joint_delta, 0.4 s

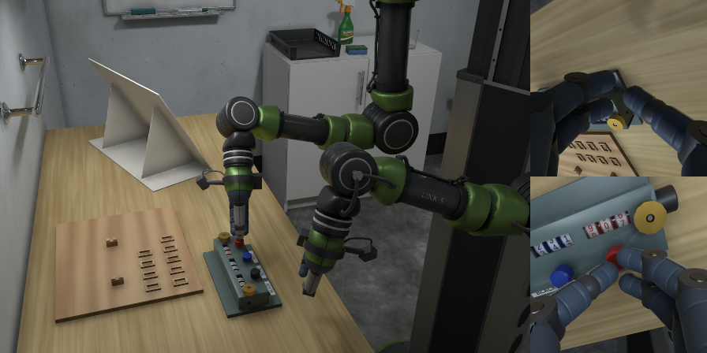R joints 25 -12 117 39 -94 108, 394 -293 83, 0 0 -100, -59 -81 0, 0, tips 0 -9 146, 12 8 147, -12 7 147. L joints -36 3 107 -15 -94 -104, 419 -60 114, -15 -39 -91, 75 55 -36, 6, tips 0 12 145, 12 -11 146, -12 -11 147. Torso joints 669. Base. Camera 963 460 710, -57 -67 -47, -77 64 1

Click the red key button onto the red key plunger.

R502498491502509491500t500524487i500480491m500480490 L500500500500500500499t500500500i500500499m500501499 B500500500
